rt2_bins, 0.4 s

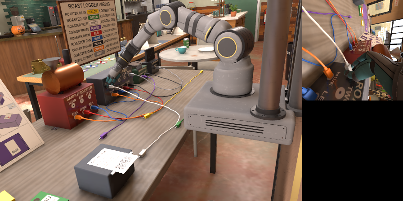R 645 -67 97, 56 0 -83, 0 100 0, 4, tips 19 28 104, 13 53 105, 5 38 53. Base. Camera -61 822 448, 44 -82 -37, -89 -45 -8

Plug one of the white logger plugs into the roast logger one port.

0 121 128 140 128 128 128 208 124 121 128 128 133 128 128 128 130 128 128 128
